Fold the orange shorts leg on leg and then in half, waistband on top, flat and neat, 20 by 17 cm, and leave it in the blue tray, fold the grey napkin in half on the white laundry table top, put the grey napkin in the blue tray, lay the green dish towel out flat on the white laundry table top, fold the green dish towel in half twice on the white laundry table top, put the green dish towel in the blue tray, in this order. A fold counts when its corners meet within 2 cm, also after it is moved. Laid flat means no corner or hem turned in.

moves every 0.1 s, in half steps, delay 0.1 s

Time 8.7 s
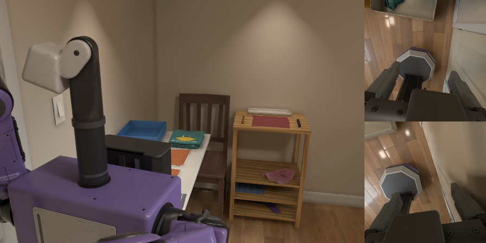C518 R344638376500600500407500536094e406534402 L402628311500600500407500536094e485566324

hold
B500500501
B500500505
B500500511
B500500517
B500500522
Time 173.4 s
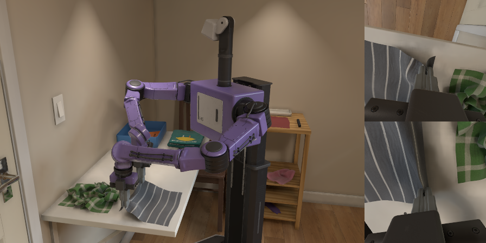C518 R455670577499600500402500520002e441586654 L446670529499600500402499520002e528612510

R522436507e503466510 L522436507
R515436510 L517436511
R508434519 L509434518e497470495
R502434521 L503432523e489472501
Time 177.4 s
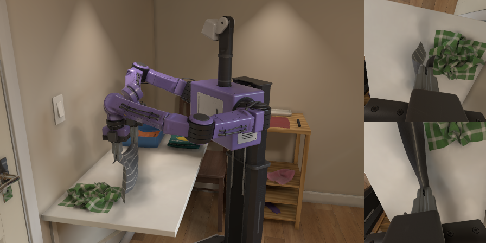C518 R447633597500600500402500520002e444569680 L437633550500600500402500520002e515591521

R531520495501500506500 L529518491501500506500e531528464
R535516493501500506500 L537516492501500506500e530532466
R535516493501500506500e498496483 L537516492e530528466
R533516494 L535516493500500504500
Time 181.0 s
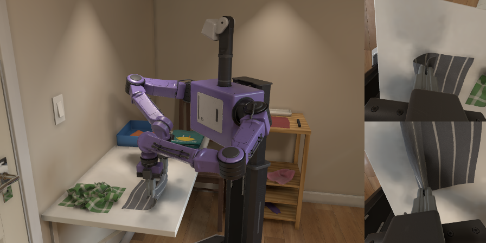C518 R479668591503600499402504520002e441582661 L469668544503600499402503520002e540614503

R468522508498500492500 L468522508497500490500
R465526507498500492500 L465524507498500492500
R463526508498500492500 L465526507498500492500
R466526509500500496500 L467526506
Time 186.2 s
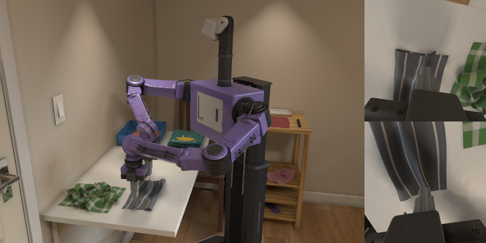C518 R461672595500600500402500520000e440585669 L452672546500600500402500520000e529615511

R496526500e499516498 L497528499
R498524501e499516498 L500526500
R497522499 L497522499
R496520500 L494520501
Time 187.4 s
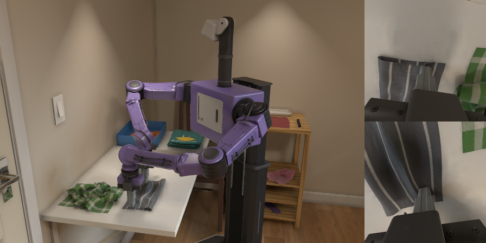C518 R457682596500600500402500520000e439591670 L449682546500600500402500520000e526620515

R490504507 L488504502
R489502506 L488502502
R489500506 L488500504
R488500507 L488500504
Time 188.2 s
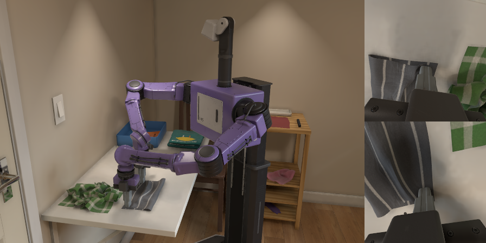C518 R453682598500600500402500520000e439591672 L444683547500600500402500520000e523620518

hold
hold
R500490500 L500490500
R500480500 L500480500
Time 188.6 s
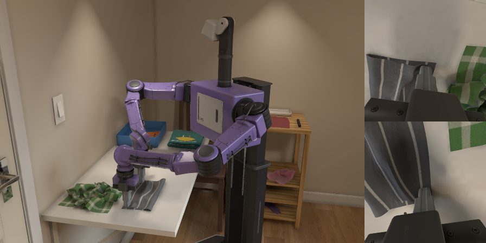C518 R453683598500600500402500520000e439591673 L444683547500600500402500520000e523620519

R498470501e501490506 L498472501
R503468501500500500517e500488509 L500468500500500500517e500488496
R514464497e501484502 L513464500e507490487
R530462493500500500521e501480497 L527462499500500500518
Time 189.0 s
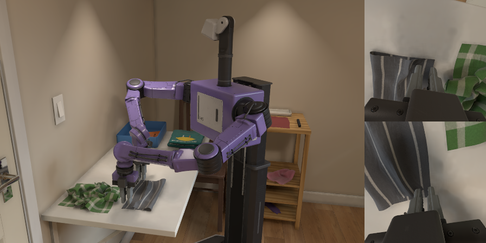C518 R453678598500600500402500520017e439589674 L444678547500600500402500520017e522617518

R540456490 L538458498
R546456489500500500517 L542456498500500500517
R546456489 L543456500
R545458490 L541458501
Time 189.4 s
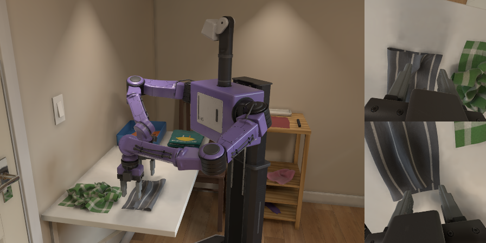C518 R459671597500600500402500520051e440585673 L450671547499600500402499520050e526616513

R531470495 L530472500
hold
R504496500502500499500 L504496500
R500500500
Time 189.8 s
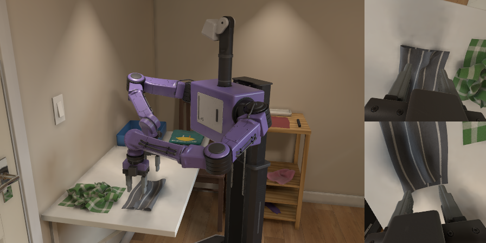C518 R464666596500600500402500520051e440581671 L455666547499600500402499520050e530613509

hold
R499504498500500500497 L499504503500500500497
R493524488500500500496e497522486 L500524509500500500496
R485548476 L499548519
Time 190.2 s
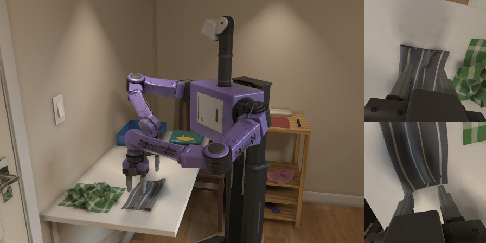C518 R464666595500600500402500520047e440581670 L454667547500600500402500520046e529613509

R481566467500500500497 L501566527500500500497
R478570466 L499570528
R485556476 L501556520e498534517
R493540488 L501538511500500500500e499526512
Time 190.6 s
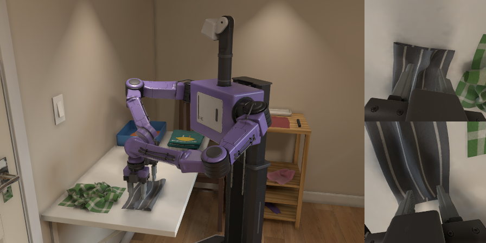C518 R461677590500600501402500520044e440587665 L454677551500600500402500520043e529618512

R498526496 L502526504
R500522500 L500520500
L500516500
L500508500
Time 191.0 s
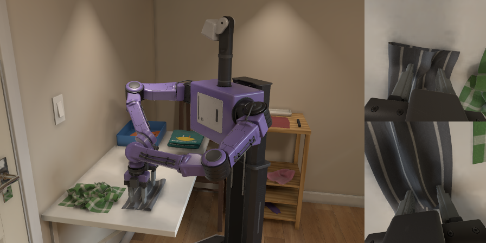C518 R460682589500600500402500520044e440591662 L454682552500600500402500520043e529621514

hold
R501500502500500500497 L500498500500500500497
R501500502500500500496 L500498500500500500496
hold
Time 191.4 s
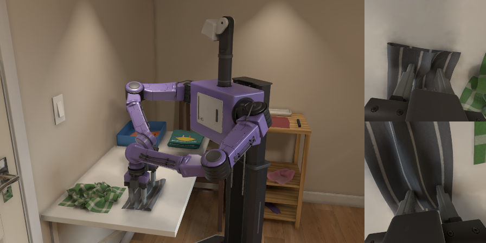C518 R460682589500600500402500520040e440591662 L454682552500600500402500520039e529622514

R502500499500500500497 L500500500500500500497
hold
R502500499500500500497 L501500502500500500497
hold
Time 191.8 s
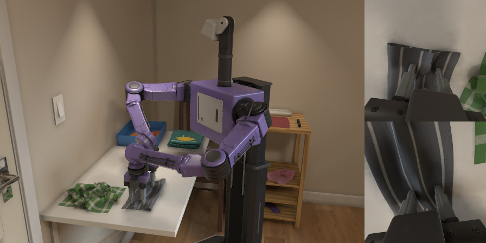C518 R461682589500600500402500520034e440591662 L454682552500600500402500520033e529622514

R500500500500500500497 L501500502500500500497
hold
hold
R500498500500500500497 L502500499500500500497
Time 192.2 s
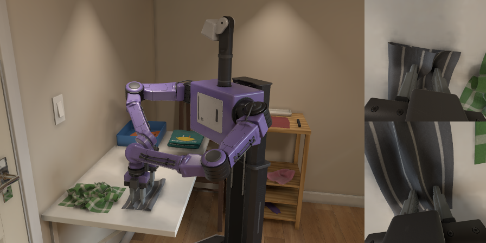C518 R461683589500600500402500520031e440591662 L454682552500600500402500520030e529622514

hold
R500498500500500500497 L502500499500500500497
hold
R500500500500500500497 L500500500500500500497
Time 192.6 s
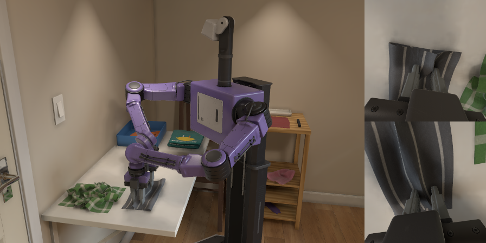C518 R461682589500600500402500520025e440591662 L455683552500600500402500520024e529622514

hold
R502500499500500500497 L500500500500500500497
hold
R502500499500500500497 L500500500500500500497
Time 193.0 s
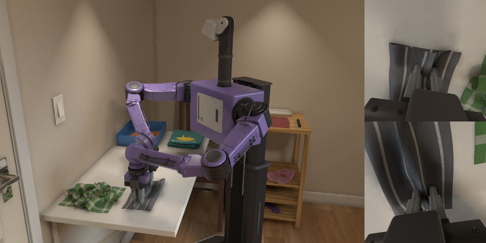C518 R461682589500600500402500520019e440591662 L455683552500600500402500520019e529622514

hold
R500500500500500500497 L500500500500500500497
hold
R500500500500500500497 L500498500500500500497
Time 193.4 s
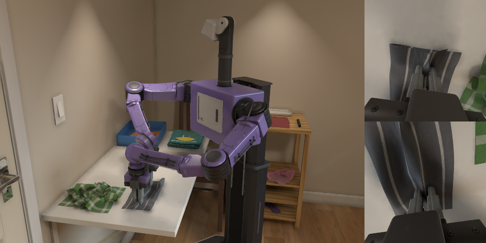C518 R461682589500600500402500520013e440591662 L455683552500600500402500520013e529622514

hold
R500500500500500500497 L502500499500500500497
hold
R501500502500500500506 L502502499500500500503
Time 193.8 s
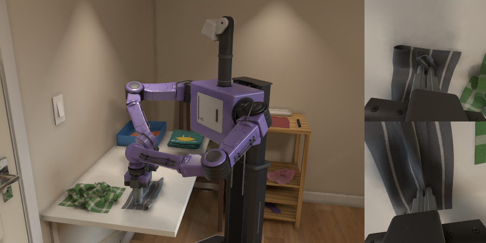C518 R461682589500600500402500520003e440591662 L455682552500600500402500520006e529622514

hold
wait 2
L500500500
hold
R500500500500500500497 L500500500500500500497
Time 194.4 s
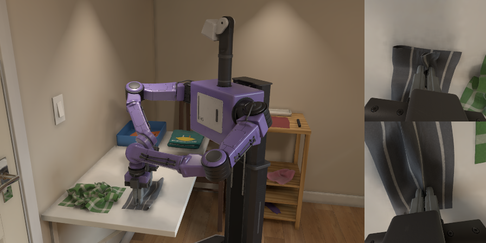C518 R461682590500600500402500520007e440591662 L455682552500600500402500520007e529622514

hold
hold
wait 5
R501498502501500497500 L500498500499500498500
R502490504497500490500 L500492500497500490500
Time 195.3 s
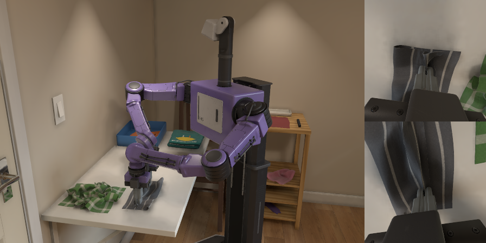C518 R461682589500600500402500520002e440591662 L455682552500600500402500520002e529622514

R505484504496500484500 L501484502496500484500
R505478506495500478500 L499478503495500478500
R506478508495500478500 L499476503495500478500
R506480508495500478500 L501478502495500478500
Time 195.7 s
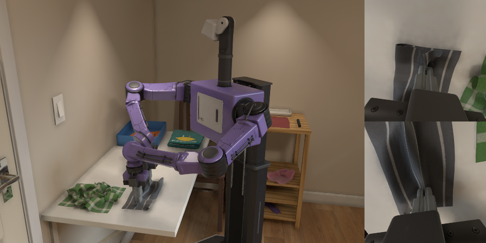C518 R461680590508600498402508520002e439591665 L455680552508600498402508520002e525619515

R506482508496500480500 L503482501496500480500
R506484508496500480500 L502484499496500480500
R505484506497500481500 L502484499494500480500
R506486508497500481500 L502484499494500480500
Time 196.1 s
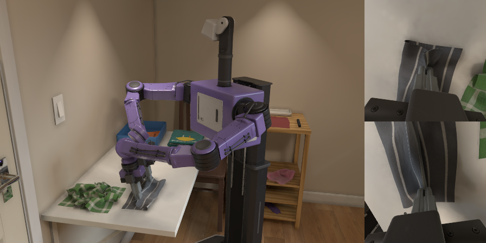C518 R462677591518598496404519519002e439592671 L455677553519598497404519520002e520614520

R505488506498500483500 L502486499496500484500
R505492506 L501490497497500490500
hold
hold
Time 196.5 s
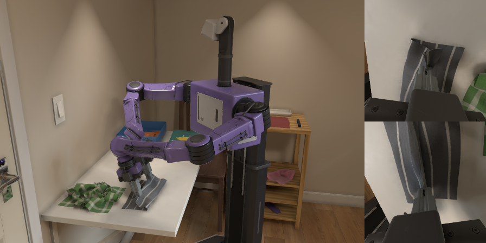C518 R463675592529595493407530519002e439593674 L455675553530595495407530519002e515611524

R501500502
hold
L499502498
R497500504 L496502500
R493502504 L494502501
R490502503502500499500 L490500503
